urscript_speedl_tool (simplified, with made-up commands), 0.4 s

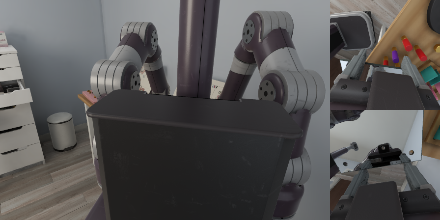R 204 478 669, -7 100 3, 46 0 89, 80. L 2 475 775, 7 100 -3, 46 0 89, 80. Base. Camera 600, 0 40 92, 100 -1 0

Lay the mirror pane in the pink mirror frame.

right: speedl(in_tool([0.001, 0.000, 0.000, 0.00, 0.00, 0.00]), a=5)
right: rq_move(38)
left: speedl(in_tool([0.001, 0.000, 0.000, 0.00, 0.00, 0.00]), a=5)
left: rq_move(38)
set_base([-0.001, 0.023, 0.042])
